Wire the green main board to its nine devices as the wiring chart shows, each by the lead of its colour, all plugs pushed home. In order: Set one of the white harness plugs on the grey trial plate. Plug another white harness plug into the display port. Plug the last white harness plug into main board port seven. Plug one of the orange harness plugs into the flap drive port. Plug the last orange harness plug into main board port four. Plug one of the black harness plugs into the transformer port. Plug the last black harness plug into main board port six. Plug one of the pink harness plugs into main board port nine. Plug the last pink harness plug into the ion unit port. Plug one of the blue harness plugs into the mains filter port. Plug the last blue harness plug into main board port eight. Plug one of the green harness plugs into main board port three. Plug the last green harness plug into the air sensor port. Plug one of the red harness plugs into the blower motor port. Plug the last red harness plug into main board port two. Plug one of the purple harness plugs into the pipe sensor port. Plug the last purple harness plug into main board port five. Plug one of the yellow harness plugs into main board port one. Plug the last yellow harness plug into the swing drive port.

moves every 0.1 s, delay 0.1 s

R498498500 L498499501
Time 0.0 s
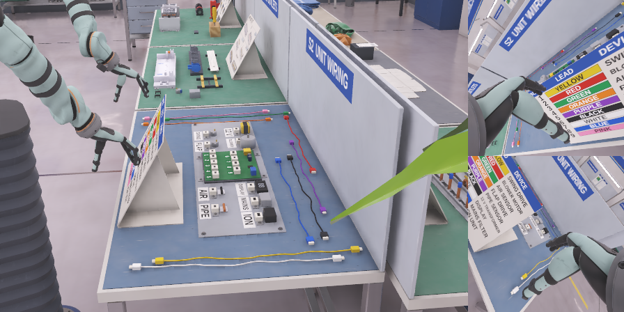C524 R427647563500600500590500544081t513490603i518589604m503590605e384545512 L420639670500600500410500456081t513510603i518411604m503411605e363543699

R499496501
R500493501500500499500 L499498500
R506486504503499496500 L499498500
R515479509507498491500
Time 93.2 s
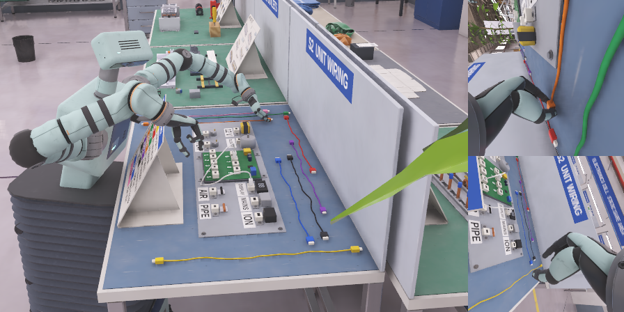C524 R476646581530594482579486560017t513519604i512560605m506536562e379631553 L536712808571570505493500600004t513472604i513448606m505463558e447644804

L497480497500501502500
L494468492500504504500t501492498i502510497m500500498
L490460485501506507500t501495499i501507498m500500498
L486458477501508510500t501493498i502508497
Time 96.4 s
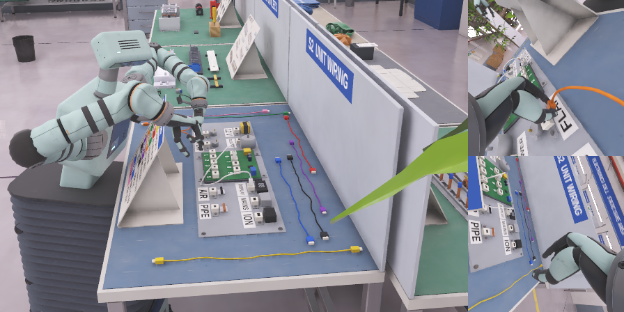C524 R476646581530594482579486560017t513519604i512560605m506536562e379631553 L466704739500600500491500600005t513473604i513448606m506463555e418640812

hold
L499499501t500494498
hold
L499499501
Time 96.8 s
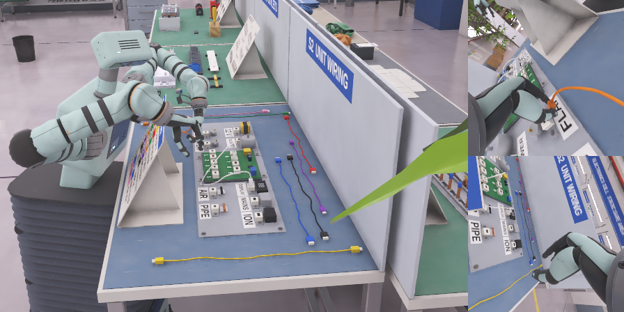C524 R476646581530594482579486560017t513519604i512560605m506536562e379631553 L466704739500600500491500600005t513473604i513448606m506462555e418640812

hold
hold
L501500500
L502502500
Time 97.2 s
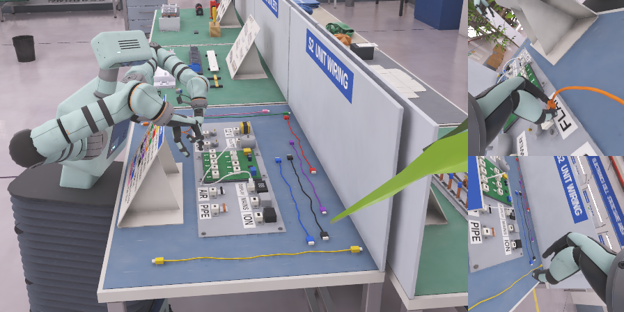C524 R476646581530594482579486560017t513519604i512560605m506536562e379631553 L466704739500600500491500600005t513473604i513448606m506462555e417640812

L505502500
L507500501
L507497501
L507495501
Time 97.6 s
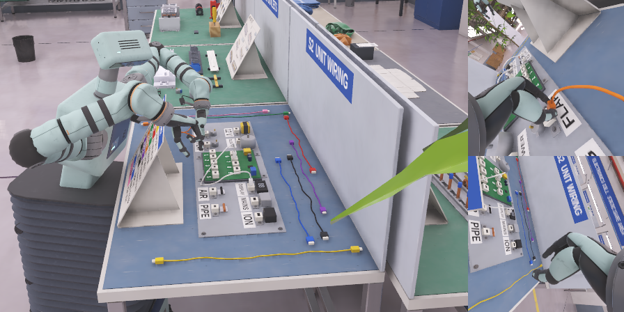C524 R476646581530594482579486560017t513519604i512560605m506536562e379631553 L469706739500600500491500600005t513473604i513448606m506462555e420639812

L507495501
L507496501
L506498501
L503499501
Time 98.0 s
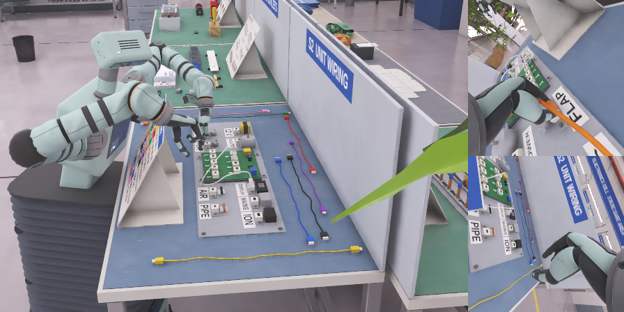C524 R476646581530594482579486560017t513519604i512560605m506536562e379631553 L472704740500600500491500600005t513473604i513449606m506462555e423638811

L501499500
L500498500
L500496501
L500494501
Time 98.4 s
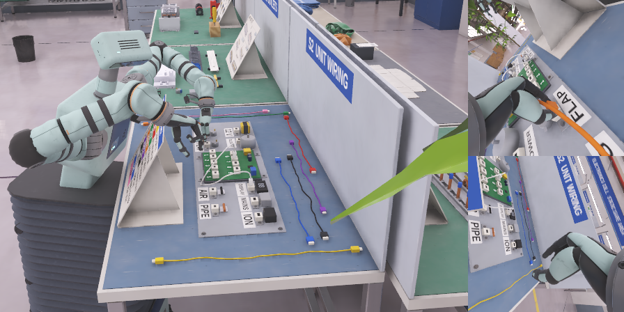C524 R476646581530594482579486560017t513519604i512560605m506536562e379631553 L473704740500600500491500600005t513473604i513449606m506462555e424638811

L499494500
L499494500
L503495501
L506498501
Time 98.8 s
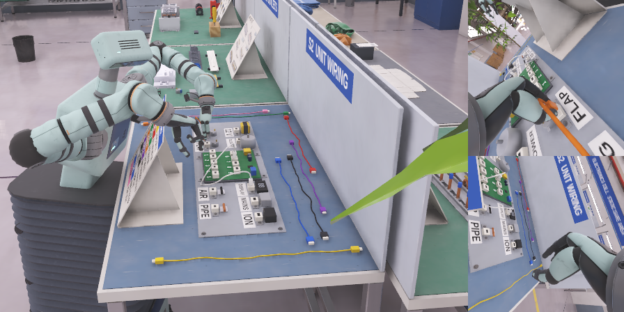C524 R476646581530594482579486560017t513519604i512560605m506536562e379631553 L474702740500600500491500600005t513473604i513449606m506462555e423638811

L505499500
hold
hold
hold
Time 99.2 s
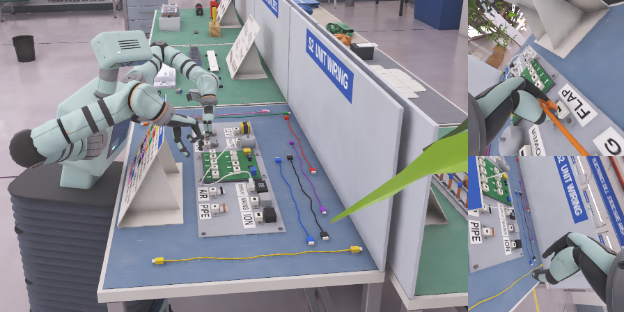C524 R476646581530594482579486560017t513519604i512560605m506536562e379631553 L476702740500600500491500600005t513473604i513449606m506462555e425638811

hold
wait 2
L499500500
L499501500
L499502500
